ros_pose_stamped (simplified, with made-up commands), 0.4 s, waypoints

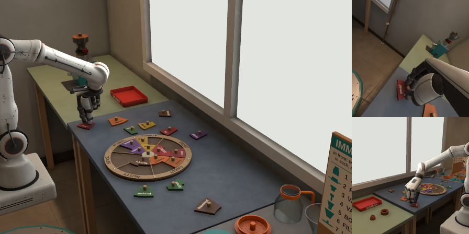R 430 176 814, 0 0 -100, -1 100 0, 14, tips 21 49 177, 34 84 178, 9 84 178, -14 57 94, -30 55 85. Base. Camera -122 -1614 1696, 44 78 -43, 87 -50 -1
pose: {position: {x: 0.4297, y: 0.1762, z: 0.8138}, orientation: {x: -0.003, y: 1.000, z: 0.000, w: 0.001}}
gripper: {position: 0.0138}
thumb: {thumb_x: 0.0210, thumb_y: 0.0488, thumb_z: 0.1765}
index: {index_x: 0.0339, index_y: 0.0837, index_z: 0.1784}
middle: {middle_x: 0.0085, middle_y: 0.0842, middle_z: 0.1784}
ring: {ring_x: -0.0139, ring_y: 0.0571, ring_z: 0.0940}
little: {little_x: -0.0301, little_y: 0.0552, little_z: 0.0850}
base: {forward: 0.0000, left: 0.0000, turn_left: 0.000}

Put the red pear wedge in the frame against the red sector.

pose: {position: {x: 0.4304, y: 0.1766, z: 0.8098}, orientation: {x: -0.002, y: 1.000, z: 0.003, w: 0.003}}
gripper: {position: 0.0000}
thumb: {thumb_x: 0.0211, thumb_y: 0.0531, thumb_z: 0.1766}
index: {index_x: 0.0339, index_y: 0.0755, index_z: 0.1780}
middle: {middle_x: 0.0085, middle_y: 0.0759, middle_z: 0.1779}
ring: {ring_x: -0.0139, ring_y: 0.0572, ring_z: 0.0940}
little: {little_x: -0.0302, little_y: 0.0555, little_z: 0.0847}
base: {forward: -0.0004, left: 0.0003, turn_left: 0.000}
